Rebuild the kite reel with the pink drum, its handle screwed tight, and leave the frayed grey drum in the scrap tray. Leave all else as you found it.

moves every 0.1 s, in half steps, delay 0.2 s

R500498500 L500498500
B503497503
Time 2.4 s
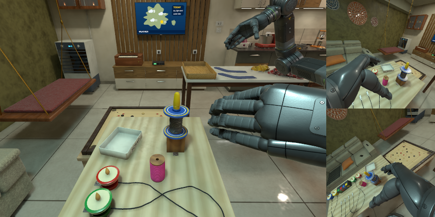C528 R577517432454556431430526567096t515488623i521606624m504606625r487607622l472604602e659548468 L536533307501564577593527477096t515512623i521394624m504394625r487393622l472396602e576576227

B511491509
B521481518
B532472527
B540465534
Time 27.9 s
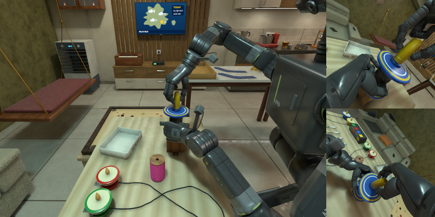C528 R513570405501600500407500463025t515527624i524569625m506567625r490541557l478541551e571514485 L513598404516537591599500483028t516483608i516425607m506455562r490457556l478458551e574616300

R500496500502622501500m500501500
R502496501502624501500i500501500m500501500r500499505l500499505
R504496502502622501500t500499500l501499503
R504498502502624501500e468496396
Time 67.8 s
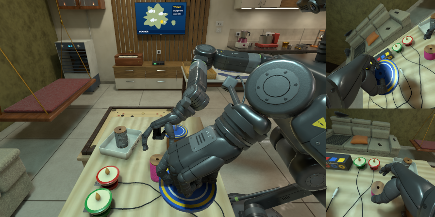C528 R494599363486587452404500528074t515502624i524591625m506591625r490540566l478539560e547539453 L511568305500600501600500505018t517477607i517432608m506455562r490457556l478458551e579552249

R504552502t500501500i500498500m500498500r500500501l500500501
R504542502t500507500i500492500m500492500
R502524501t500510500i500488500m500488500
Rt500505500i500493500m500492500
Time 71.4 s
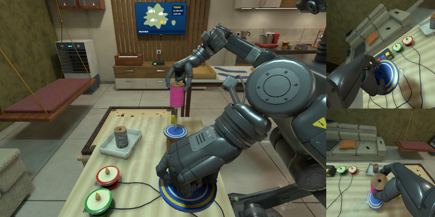C528 R513558406480587454408500540048t515515624i524579625m506579625r490542556l478542551e575519492 L511568305500600501600500505018t516476607i517431608m506455562r490457556l478458551e579552248

R501498503
R500502500 Lt501490496
R500504500
R500506500
R501506503
R501508503
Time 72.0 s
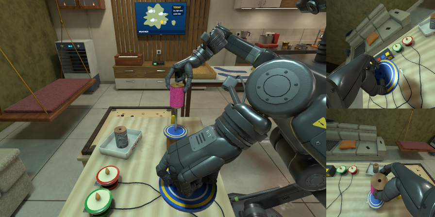C528 R513559406480587454408500540048t515515624i524579625m506579625r490542556l478542551e575520492 L511568305500600501600500505018t516476607i517431608m506455562r490457556l478458551e579552249

R503508503
R504508502
R502506501
R501502503
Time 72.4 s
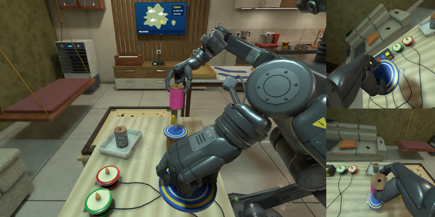C528 R513561406480587454408500540048t515515624i524579625m506579625r490542556l478542551e574521492 L511568305500600501600500505018t516476607i517431608m506455562r490457556l478458551e579552249

hold
hold
hold
R502520501
R502544501
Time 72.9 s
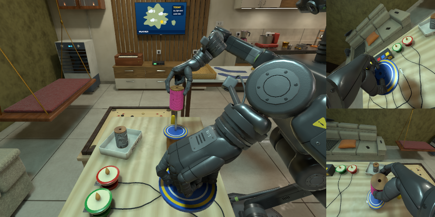C528 R513562406480587454408500540048t515515624i524579625m506579625r490542556l478542551e574521492 L511568305500600501600500505018t516476607i517431608m506455562r490457556l478458551e579552249

R504566502
R503580503
R503586503e485542500
R501578503e487540499
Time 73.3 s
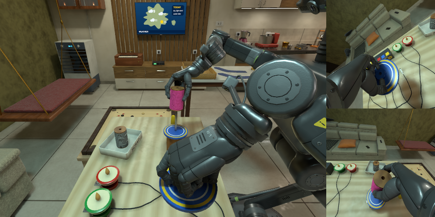C528 R513570406480587455408499540047t517516624i524577625m506579625r490542556l478542551e573524492 L511568305500600501600500505018t516476607i517431608m506455562r490457556l478458551e579552249

R504568502e489536500
R503558503e491534500
R503540503e494524499
R503530503t499512498i499496499m500493498e496516500 Le503496499
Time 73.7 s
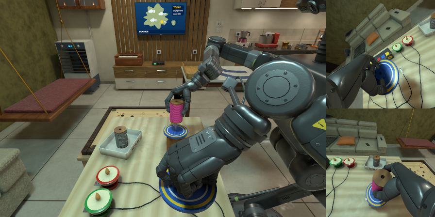C528 R513586406480587454408500539047t517516625i524577625m506579625r490542556l478542551e570534492 L511568305500600501600500505018t516476607i517431608m506455562r490457556l478458551e580552248

R503514503t499504500i500498500m500498500
Rt500499500i500501500m500501500
Rt500499500i500501500m500501500
Rt500498500i500502500m500502500
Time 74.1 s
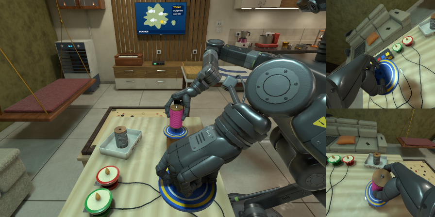C528 R513591406480587454408500539049t517515625i524578625m506580626r490542556l478542551e569536492 L511568305500600501600500505018t516476607i517431608m506455562r490457556l478458551e580551248

Rt500498500i500502500m500502500
Rt500495500i500506500m500506500r500499502l500499501
Rt499490500i500511500m500510500r501497503
Rt499490500r500499506l500499504
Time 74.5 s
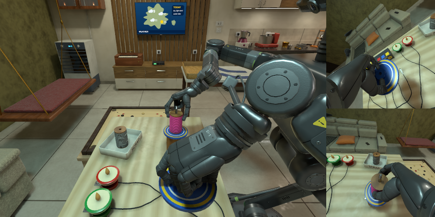C528 R513591406480587455408500540056t517512625i524581625m506583625r490542556l478542551e569536492 L511568305500600501600500505018t516476607i517431608m506455562r490457556l478458551e580551248

Rr500499504l501497505
Rt499498500i499502500m500501500l501499506
Rr500501504
Rr500501504l500501503
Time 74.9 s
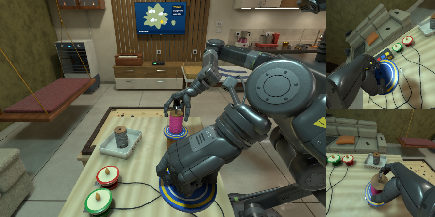C528 R513591406480587454408500540074t516502625i524591625m506592625r490540561l478539556e569536492 L511568305500600501600500505018t516476607i517431608m506455562r490457556l478458551e580551248

hold
Rr500500502
Rr500499501l501499501
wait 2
R501474503
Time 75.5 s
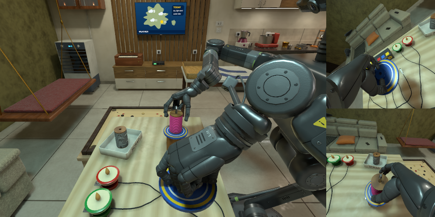C528 R513591406480587454408500540074t515502625i523591625m506591625r490540566l479539560e569536492 L511568305500600501600500505018t516476607i517431608m506455562r490457556l478458551e580551248

R501446503
R501414503
R503400503i500497500m500497500
R501392512502498501500t500506500i500491500m500492500e526442505
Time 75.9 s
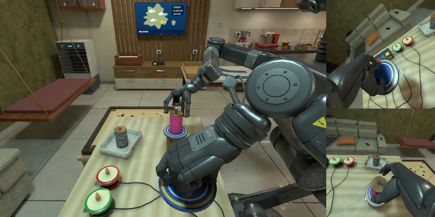C528 R513582406480587455408500540074t515502625i523591625m506591625r490540566l479539560e571531493 L511568305500600501600500505018t516476607i517431608m506455562r490457556l478458551e580551248

R501404527504496500500t500510500i500489500m500488500e535450514 L502498505t502490496
R501434555512488497500i500495500m500495500e546470525 L503498528500506500500
R501470581522480495500t500502500i500496500m500495500e554494540 L501496555499512502500
R499492600527476494500t500502500i500497500l500500499e559506544 L501496586499520502500
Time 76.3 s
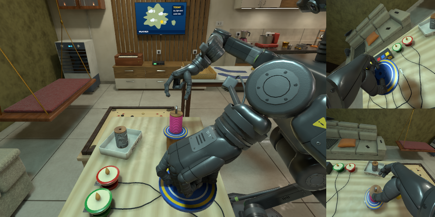C528 R513564411482589457407499537056t515510625i523582625m506581626r490540566l479539560e577522495 L511568306500600501600500504018t517477607i517432608m506455562r490457556l478458551e579552249

R499500605528474495500t500500499i500498500 L502498604498526499500
R499506600528474495500t500503500 L504498614500530500500
R499512594528474495500t500501500i500499500m500498500 L502498613500528500500e417514562
R500528583528476495500t500507500i500495500m500495499r500500499 L505498612500528500500
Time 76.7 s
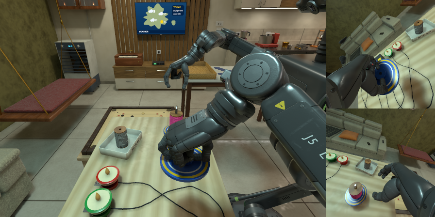C528 R513563429490595470403497522052t515512624i523579625m506579626r490540566l479539559e586523502 L511568322500600500600500490018t518477607i517432608m506455562r490457556l478458551e568556255

R502544569526478496500t500504500i500498500m500499500r500500501l500500501 L505498612500528500500
R501568551521482496500t500506499i500497499m500497499r500500499l500501500 L503498611500528500500
R501588536516486498500t499500500i500501500m500501500r500500501 L503498611502528501500
R501604518512490499500t500499500e499528506 L505498612502530501500
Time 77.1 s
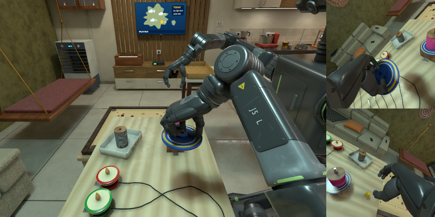C528 R513570445497599487400498506044t515517625i523576625m506576625r490540566l479539559e593528507 L512568344500600500596500472018t518476607i517432608m506455562r490457556l478458551e552558268

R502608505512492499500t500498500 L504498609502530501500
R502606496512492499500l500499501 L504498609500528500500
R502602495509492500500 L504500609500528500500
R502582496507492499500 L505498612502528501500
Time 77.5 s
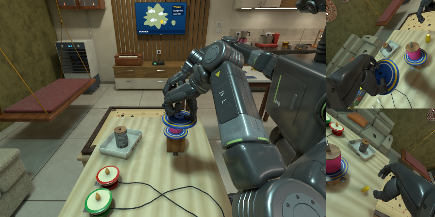C528 R513594449500600496400499498045t515517624i523577625m506577625r490540567l478539559e592535508 L512569369500600500587500451018t518476607i517432608m506455562r490457556l478458551e538559288

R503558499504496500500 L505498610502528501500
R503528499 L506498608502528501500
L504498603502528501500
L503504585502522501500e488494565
